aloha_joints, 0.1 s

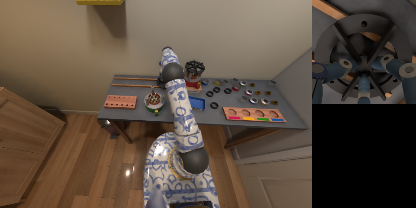R joints -14 57 -22 57 19 69 90, 672 36 41, 1 0 -100, -10 -99 0, 20, tips 0 -17 146, 16 9 147, -16 10 146. Torso joints 536. Base. Camera 12 147 671, 56 -3 -83, -5 -100 0
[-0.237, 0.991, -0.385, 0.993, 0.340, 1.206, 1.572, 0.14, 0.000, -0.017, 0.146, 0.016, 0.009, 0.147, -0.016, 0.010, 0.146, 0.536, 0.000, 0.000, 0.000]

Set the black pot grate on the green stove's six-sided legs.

[-0.242, 0.941, -0.393, 0.978, 0.329, 1.267, 1.580, 0.03, 0.000, -0.003, 0.139, -0.004, -0.002, 0.135, 0.002, -0.001, 0.135, 0.537, 0.000, 0.000, 0.000]
